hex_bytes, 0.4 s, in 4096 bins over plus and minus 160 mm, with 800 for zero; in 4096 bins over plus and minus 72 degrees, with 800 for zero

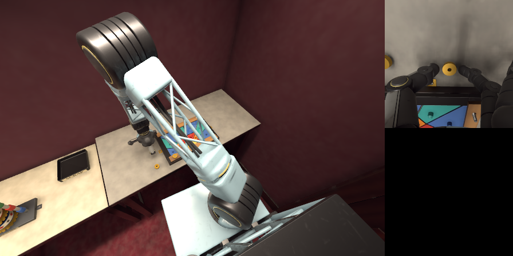R -272 832 486, -1 100 0, -49 -1 87, 38, tips 0 -32 175, 30 122 159, 0 30 178, -30 124 157. Base. Head -24 52. Camera 1706, 0 79 62, 100 0 0

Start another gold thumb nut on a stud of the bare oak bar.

8038078007FC7F97FFE1080083F7FB8008008008007BA800800800800800800800800800
